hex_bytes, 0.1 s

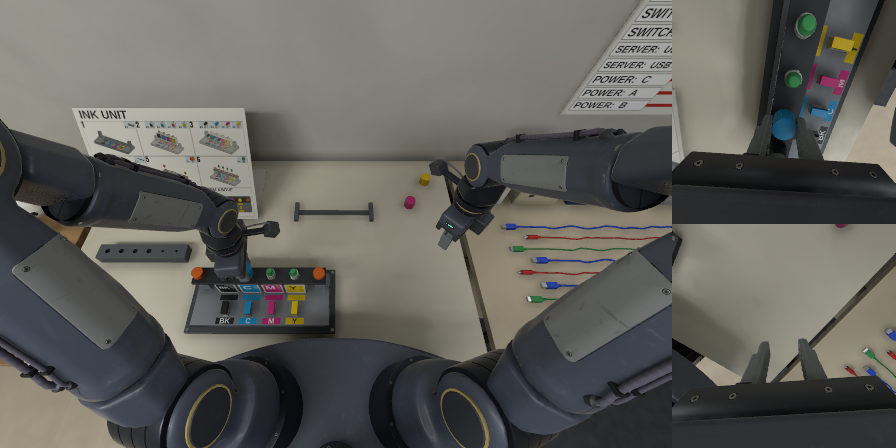R 245 573 334, 0 100 0, 73 0 69, 35. L -204 633 286, 0 100 0, 11 0 -99, 28. Base. Head 0 57. Camera 1546, 0 84 54, 100 0 0

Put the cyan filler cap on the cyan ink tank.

800800800800800800AE0800800800800802A98CAC800800800800800
